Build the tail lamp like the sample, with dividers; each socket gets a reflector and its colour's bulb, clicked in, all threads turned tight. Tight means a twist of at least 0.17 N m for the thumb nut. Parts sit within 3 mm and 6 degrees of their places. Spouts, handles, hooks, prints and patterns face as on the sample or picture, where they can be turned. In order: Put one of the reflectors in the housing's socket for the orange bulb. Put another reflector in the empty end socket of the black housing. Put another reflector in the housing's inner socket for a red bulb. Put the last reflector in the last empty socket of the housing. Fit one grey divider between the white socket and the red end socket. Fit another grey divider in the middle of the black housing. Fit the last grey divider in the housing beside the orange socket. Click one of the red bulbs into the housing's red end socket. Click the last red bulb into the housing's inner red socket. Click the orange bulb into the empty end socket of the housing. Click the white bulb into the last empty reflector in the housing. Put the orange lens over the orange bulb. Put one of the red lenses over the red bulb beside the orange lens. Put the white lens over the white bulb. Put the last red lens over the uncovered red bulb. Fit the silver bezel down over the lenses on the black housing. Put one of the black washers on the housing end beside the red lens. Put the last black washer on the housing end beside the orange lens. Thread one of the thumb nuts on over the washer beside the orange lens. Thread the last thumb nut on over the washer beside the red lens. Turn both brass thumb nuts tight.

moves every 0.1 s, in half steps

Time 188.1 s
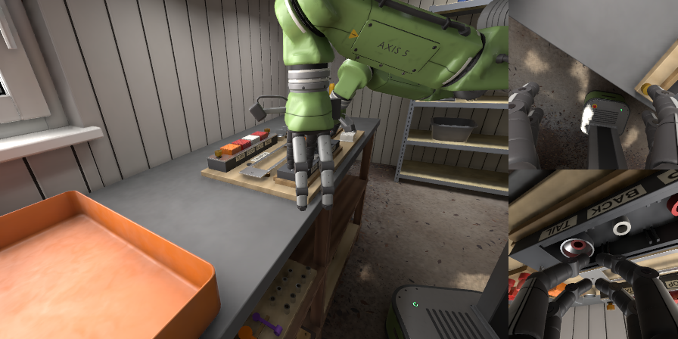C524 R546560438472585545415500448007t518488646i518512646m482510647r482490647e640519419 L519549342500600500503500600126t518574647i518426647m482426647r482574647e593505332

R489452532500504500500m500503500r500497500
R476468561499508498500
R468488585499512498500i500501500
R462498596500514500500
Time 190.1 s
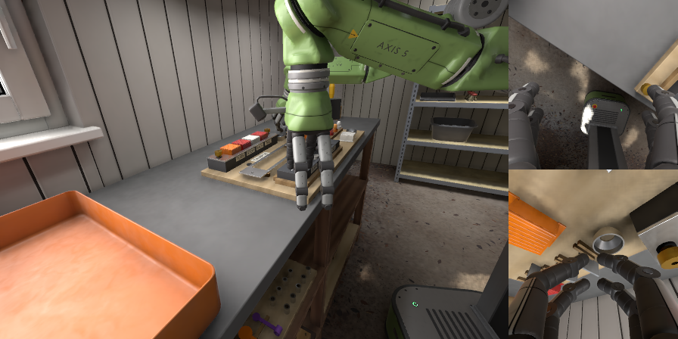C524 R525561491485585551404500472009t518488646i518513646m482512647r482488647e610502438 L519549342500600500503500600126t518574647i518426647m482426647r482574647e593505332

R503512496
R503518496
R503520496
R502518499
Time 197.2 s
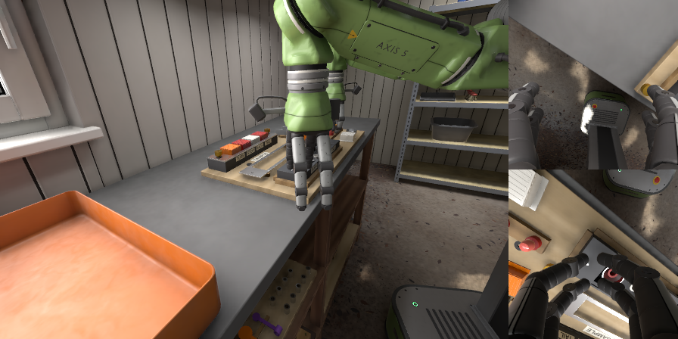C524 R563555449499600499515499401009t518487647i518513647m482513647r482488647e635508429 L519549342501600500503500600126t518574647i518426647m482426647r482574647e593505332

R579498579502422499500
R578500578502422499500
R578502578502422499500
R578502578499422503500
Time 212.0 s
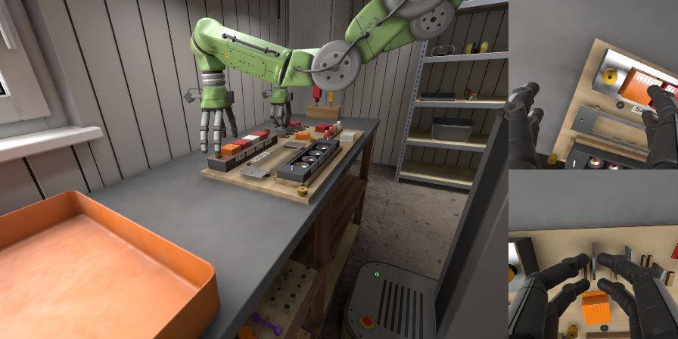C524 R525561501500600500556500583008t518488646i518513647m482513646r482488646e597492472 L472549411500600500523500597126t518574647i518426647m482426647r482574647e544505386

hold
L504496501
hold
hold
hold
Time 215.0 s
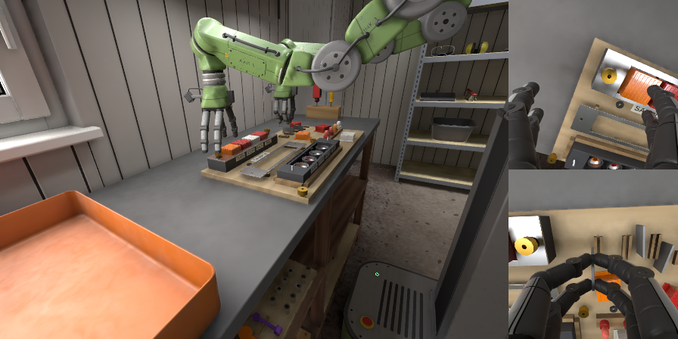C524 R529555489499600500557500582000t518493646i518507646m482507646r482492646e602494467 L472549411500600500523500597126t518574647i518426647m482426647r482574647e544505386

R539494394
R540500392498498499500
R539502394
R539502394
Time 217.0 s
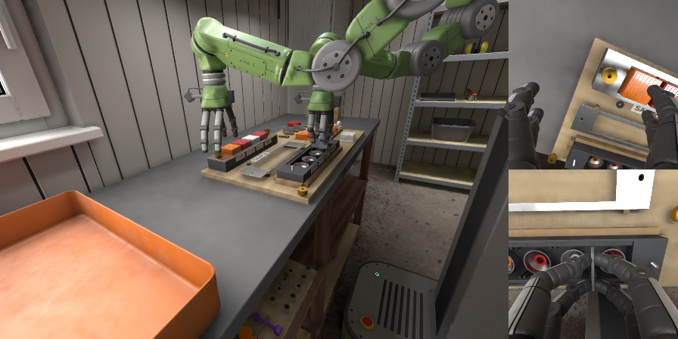C524 R549559431499600500555500584000t518493646i518507646m482507646r482492646e624505445 L472549411500600500523500597126t518574647i518426647m482426647r482574647e544505386

R503508500
hold
R503500503
hold
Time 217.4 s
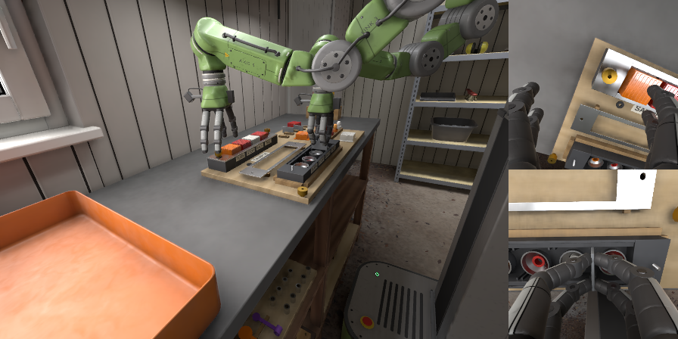C524 R549560431500600501554500584000t518493646i518507646m482507646r482492646e625505445 L472549411500600500523500597126t518574647i518426647m482426647r482574647e544505386

R503500500
R501500498
hold
R502502501
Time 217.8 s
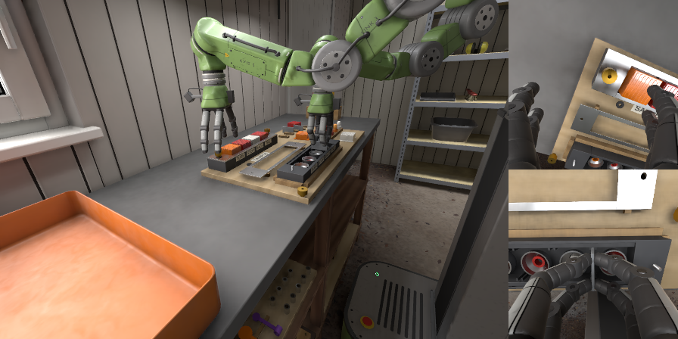C524 R549560431500600501554500584000t518493646i518507646m482507646r482492646e624505445 L472549411500600500523500597126t518574647i518426647m482426647r482574647e544505386

R503506503
R504508501
R503508500
R503508500
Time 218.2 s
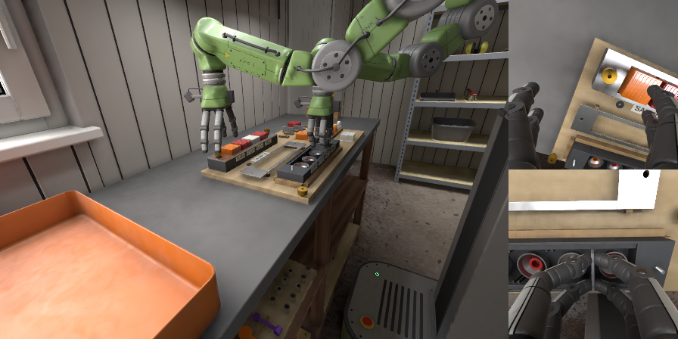C524 R549562431500600501554500584000t518493646i518507646m482507646r482492646e625506445 L472549411500600500523500597126t518574647i518426647m482426647r482574647e544505386

R503506500
R503506500
R502508501
R502508501
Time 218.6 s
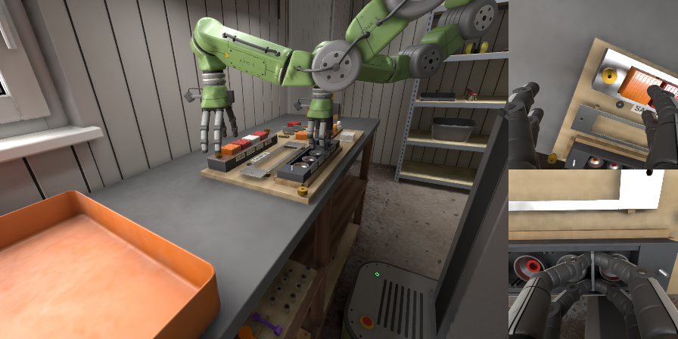C524 R549564431500600501554500584000t518493646i518507646m482507646r482492646e625506445 L472549411500600500523500597126t518574647i518426647m482426647r482574647e544505386

hold
hold
hold
R503504500t500506497i500491496m500491496r500509496 L501500493500498500500
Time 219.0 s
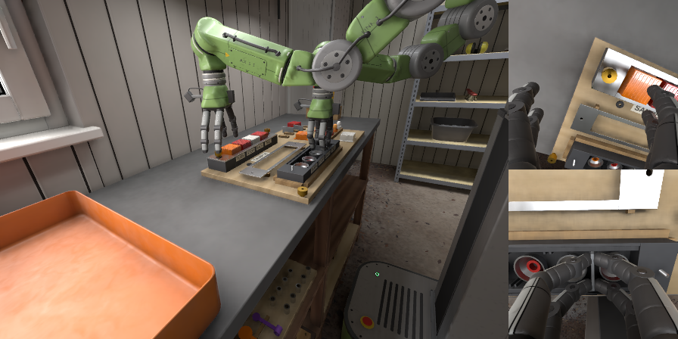C524 R549564431499600501555500584000t518492646i518507646m482507646r482492646e624506445 L473549411500600500523500597126t518574647i518426647m482426647r482574647e544505386

Rt500501500i500498500m500498500r500502500 L497498482500496500500
Rt500499500i500501500m500501500r500499500 L494498464500492500500
R504502501t500499500i500502500m500501500r500499500 L490498447500488500500
R504500501t500498499i500502500m500502499r500498499 L486500430500484500500
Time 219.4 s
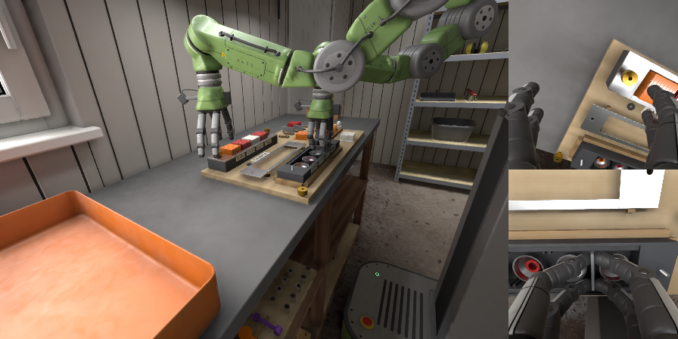C524 R549564431499600501554500584002t518491646i518509646m482509647r482490646e625507445 L471549403500600500517500599126t518574647i518426647m482426647r482574647e543505383

R502494501i500501500 L483500422500482500500
R502484501i500501500 L486498427500484500500
R503476503i500502500m500502500 L490496438500488500500
R500470521t500499501i500503500m500502501r500499501 L494496458499490502500
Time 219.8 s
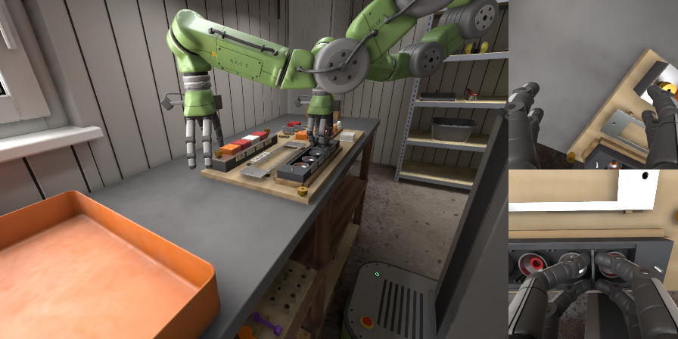C524 R548561431499600501554500584005t518489645i518510646m482510646r482489646e625506446 L467549387500600501504499600126t518574647i518426647m482426647r482574647e541505376

R494468547m500502501 L497498476499494502500
R490480576500498500500t500499501m500502501r500499501 L501498490
R487494595501496498500
R484498602500496500500
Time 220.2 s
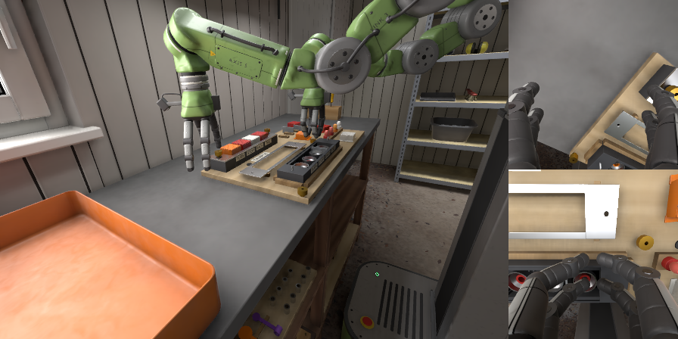C524 R545557448500600501553500585008t518488646i518512646m482512647r482488647e623503449 L466549384500600500503500600126t518574647i518426647m482426647r482574647e541505375

R482498603500496500500
R484498602500496500500
R485500603502496501500
R485500603502496501500
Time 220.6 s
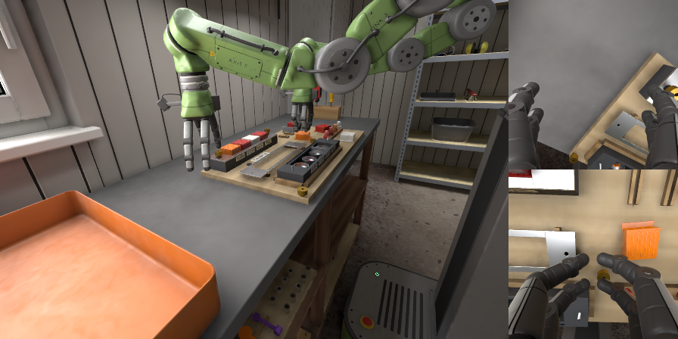C524 R541558471500600500550500586008t518488646i518512646m482512647r482488647e618501456 L466549384500600500503500600126t518574647i518426647m482426647r482574647e541505375

R485498603
R485498603503496500500
R484498602502496501500
R484498602500496500500
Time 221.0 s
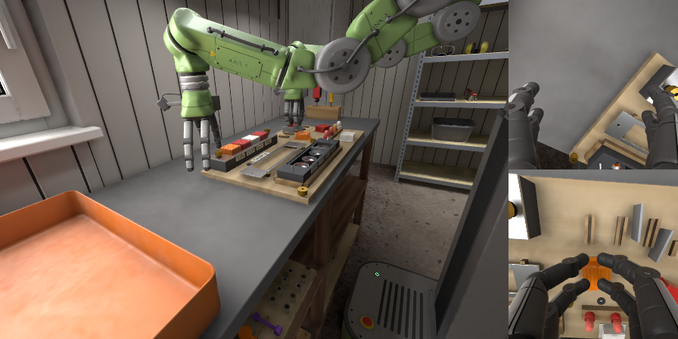C524 R537558493500600499548500588008t518488646i518512646m482512647r482488647e610498465 L466549384500600500503500600126t518574647i518426647m482426647r482574647e541505375

R486498599500496500500
R487502589502496501500
R490508573
R495516543
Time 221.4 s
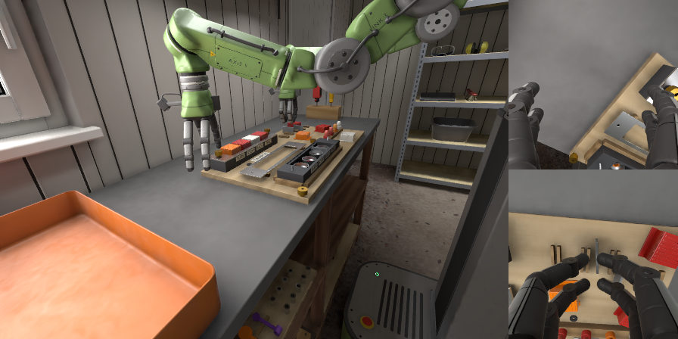C524 R534559512500600499546500589008t518488646i518512646m482512647r482488647e603493475 L466549385500600500503500600126t518574647i518426647m482426647r482574647e541505375

R500520516
hold
R503502497
hold
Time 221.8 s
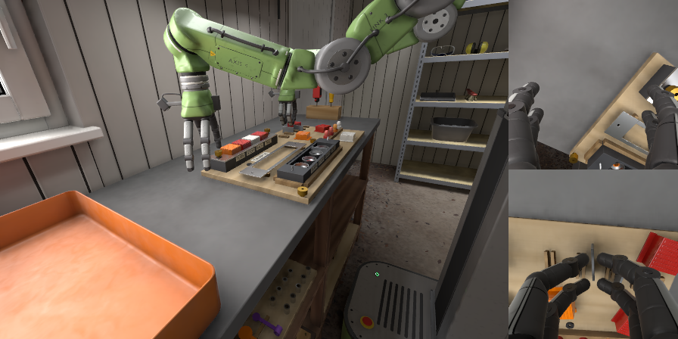C524 R534561512500600500546500589008t518488646i518512646m482512647r482488647e602493476 L466549384500600500503500600126t518574647i518426647m482426647r482574647e541505375

hold
R503506500
R503512500
R503518500
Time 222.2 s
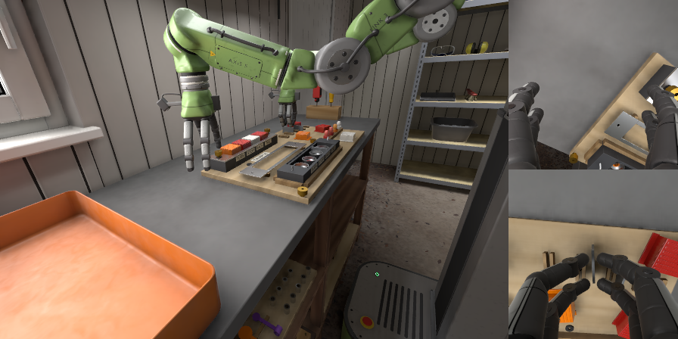C524 R533563512500600500546500589008t518488646i518512646m482512647r482488647e602494476 L466549384500600500503500600126t518574647i518426647m482426647r482574647e541505375

R503520500
R503516500
R503512500
hold
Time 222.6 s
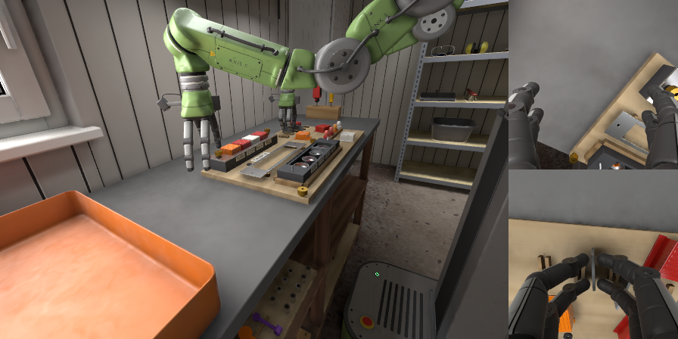C524 R533567512500600500546500589008t518488646i518512646m482512647r482488647e602495476 L466549384500600500503500600126t518574647i518426647m482426647r482574647e541505375

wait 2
Rt500505500i500496500m500495500r500505500
hold
Rt500505500i500495500m500494500r500505500
Rt500505500i500495500m500495500r500505500
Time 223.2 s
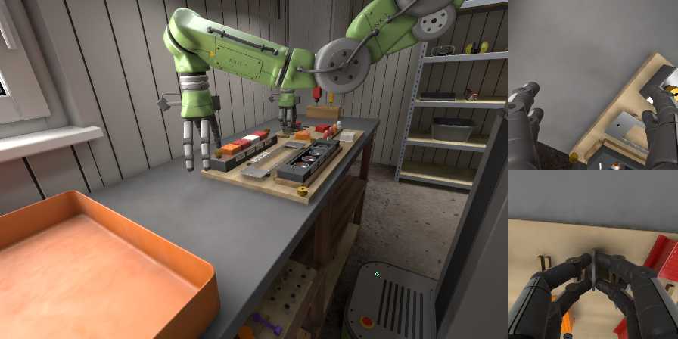C524 R533567512500600500546500589002t518492647i518510647m482509647r482491647e602495476 L466549384500600500503500600126t518574647i518426647m482426647r482574647e541505375

Rt500503499i500496498m500495498r500505498
Rt500507496i500490495m500489494r500511494
Rt500511494i500484491m500483490r500517491
Ri500484492m500483491
hold
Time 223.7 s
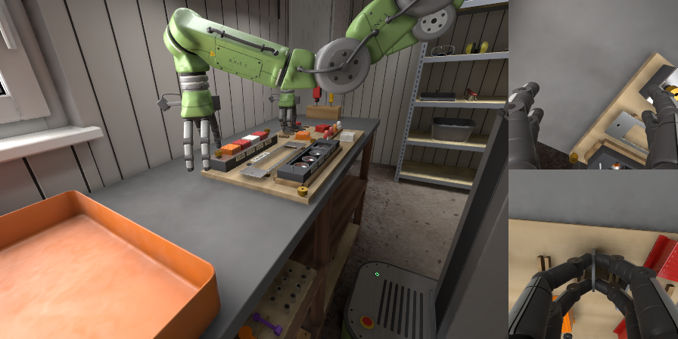C524 R533567512500600500546500589000t518494646i518508646m482507646r482493646e602495476 L466549384500600500503500600126t518574647i518426647m482426647r482574647e541505375

Rm500484492
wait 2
R503488500
R503472497
R503452490
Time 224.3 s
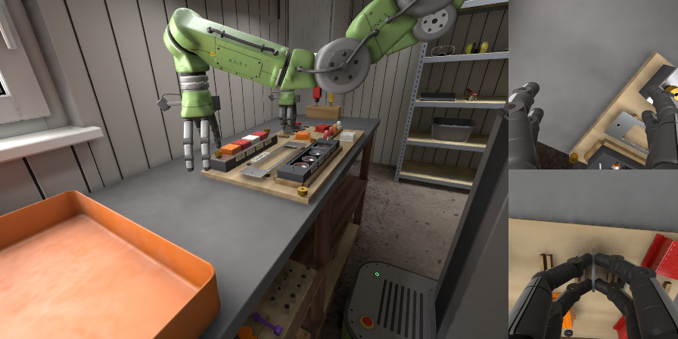C524 R533564512500600500546500589000t518494646i518508646m482507646r482493646e602494476 L466549384500600500503500600126t518574647i518426647m482426647r482574647e541505375

R504442474
R507454443
R511474414
R512490397498502499500
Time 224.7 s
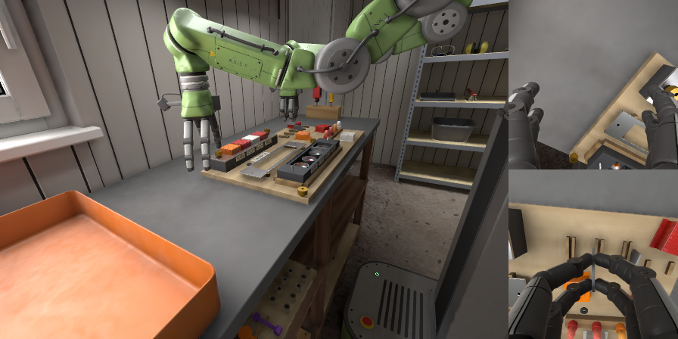C524 R534555500499600500546500589000t518494646i518508646m482507646r482493646e606495469 L466549385500600500503500600126t518574647i518426647m482426647r482574647e541505375

R510496393498504499500
R510500393
R509500394500504500500
R510500393
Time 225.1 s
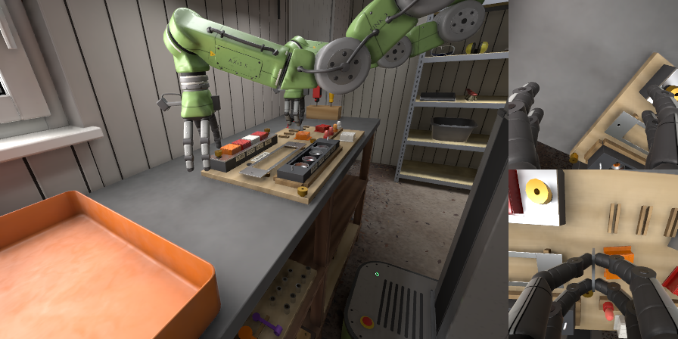C524 R536555480500600501548500588000t518494646i518508646m482507646r482493646e612498459 L466549384500600500503500600126t518574647i518426647m482426647r482574647e541505375

R510500393497502500500
R512500394497502500500
R511498396497504500500
R511498396
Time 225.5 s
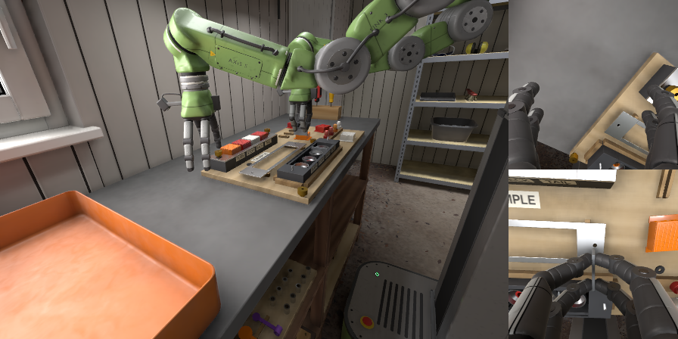C524 R538555453499600500550500587000t518494646i518508646m482507646r482493646e615501451 L466549384500600500503500600126t518574647i518426647m482426647r482574647e541505375

R509500394497502500500
R509500394498504499500
R509498397
R510502406499502502500
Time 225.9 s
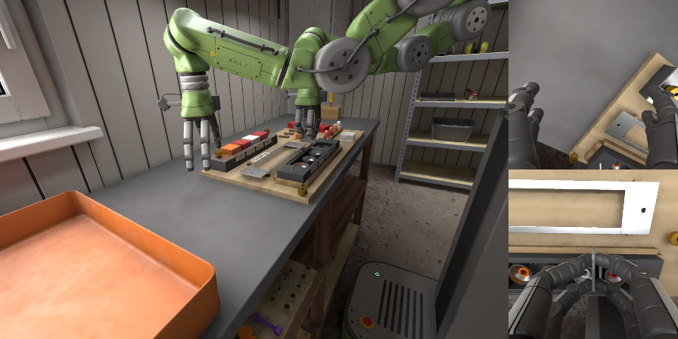C524 R540555430500600500552500585000t518494646i518508646m482507646r482493646e615501444 L466549384500600500503500600126t518574647i518426647m482426647r482574647e541505375

R510504421
R506512453
R504518483
R504514498497502500500
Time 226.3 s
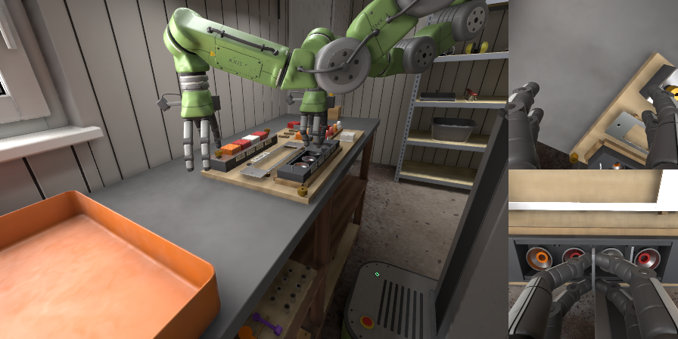C524 R541558418500600500553500585000t518494646i518508646m482507646r482493646e615503440 L466549384500600500503500600126t518574647i518426647m482426647r482574647e541505375

hold
hold
R503498500
R503500500
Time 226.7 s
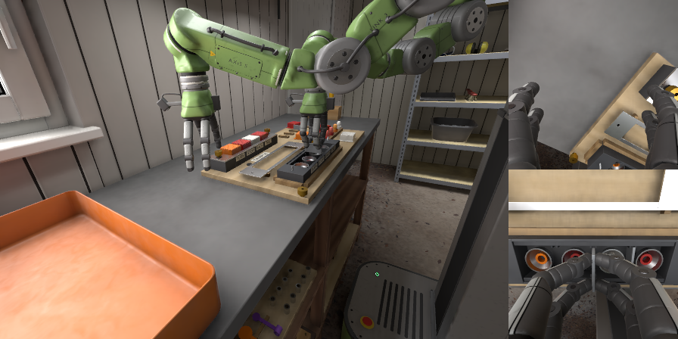C524 R540558419499600499553501585000t518494646i518508646m482507646r482493646e615503441 L466549384500600500503500600126t518574647i518426647m482426647r482574647e541505375

R503504500
R503508500
R502508501
R502506501
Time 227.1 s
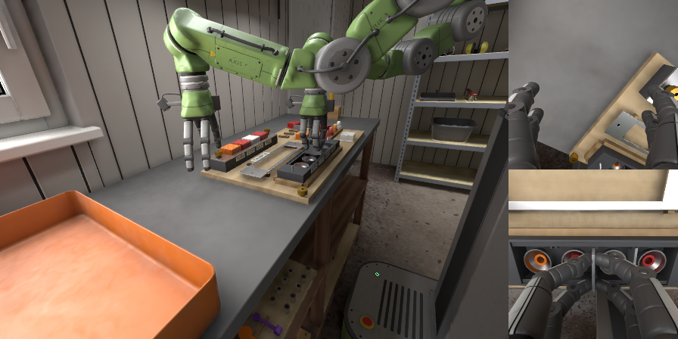C524 R540560418499600499553501585000t518493646i518508646m482507646r482493646e615503441 L466549384500600500503500600126t518574647i518426647m482426647r482574647e541505375

R503506503t500511494m500485493
R505506504
hold
R503506500
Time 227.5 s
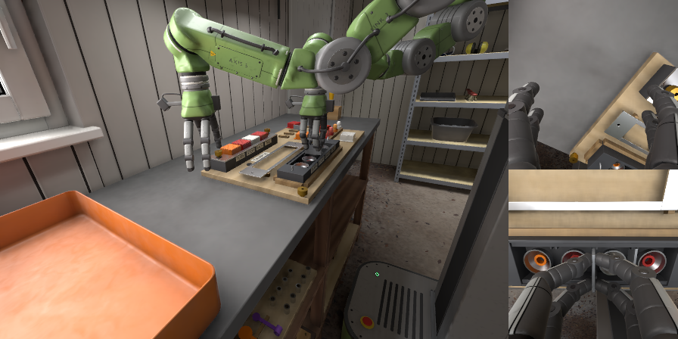C524 R540560418499600498553502585000t518494646i518508646m482507646r482493646e615503441 L466549384500600500503500600126t518574647i518426647m482426647r482574647e541505375

hold
R504508501
R506510502
R506514502
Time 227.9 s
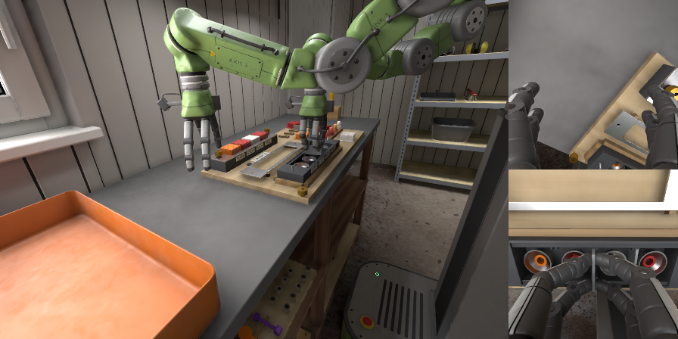C524 R540560418499600498553502585000t518494646i518508646m482507646r482493646e615503441 L466549384500600500503500600126t518574647i518426647m482426647r482574647e541505375

R503498500500500500500
R504498501
hold
hold
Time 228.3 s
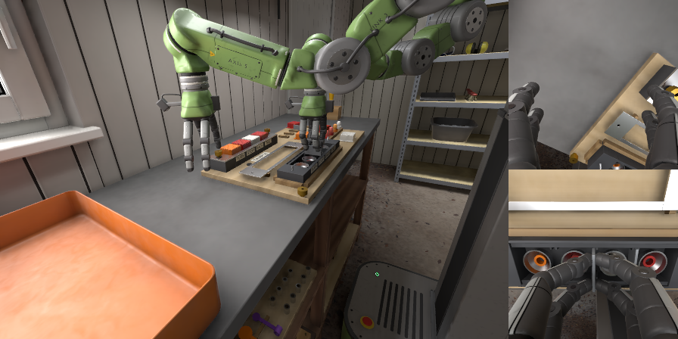C524 R540560418500600498553501585000t518494646i518508646m482508646r482493646e615503441 L466549384500600500503500600126t518574647i518426647m482426647r482574647e541505375

hold
hold
R504496501502500501500
R504494501
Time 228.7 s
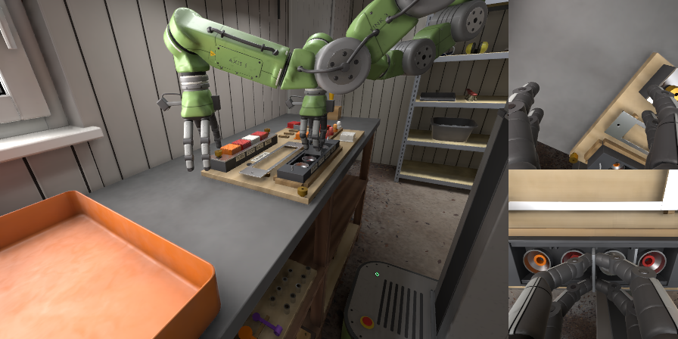C524 R540560418499600499553501585000t518494646i518508646m482508646r482493646e615503441 L466549384500600500503500600126t518574647i518426647m482426647r482574647e541505375

hold
hold
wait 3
R503498503
hold
